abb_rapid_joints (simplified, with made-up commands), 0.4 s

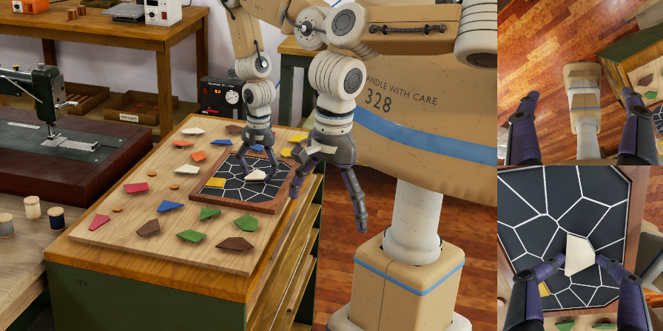R joints 11 104 -106 126 5 -22 -25, -5 -498 43, 0 0 -100, -33 94 0, 47, tips 0 -32 146, 0 32 147. L joints 121 -7 -105 87 -73 32 -85, 346 18 304, 0 0 -100, 0 -100 0, 126, tips 0 75 146, 0 -74 147. Torso joints 631. Base. Camera 1090 588 853, -62 -64 -45, -72 69 1
T_ROB_R: MoveAbsJ [11.1,104.5,-106.4,126.0,5.3,-21.8,-25.5], v10, fine, tool0;
T_ROB_R: g_MoveTo 46.7;
T_ROB_R: Set_thumb [0.0,-31.7,146.0];
T_ROB_R: Set_index [0.0,31.6,146.9];
T_ROB_L: MoveAbsJ [121.1,-7.0,-104.7,87.4,-72.6,31.5,-84.8], v10, fine, tool0;
T_ROB_L: g_MoveTo 126.1;
T_ROB_L: Set_thumb [0.0,74.6,146.0];
T_ROB_L: Set_index [0.0,-74.1,146.5];
Set_torso [631.2];
Set_base [0.0,0.0,0.0];

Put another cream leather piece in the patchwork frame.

T_ROB_R: MoveAbsJ [11.1,105.0,-106.2,126.5,5.2,-21.7,-25.5], v10, fine, tool0;
T_ROB_R: g_MoveTo 52.3;
T_ROB_R: Set_thumb [0.0,-34.5,146.0];
T_ROB_R: Set_index [0.0,34.6,146.8];
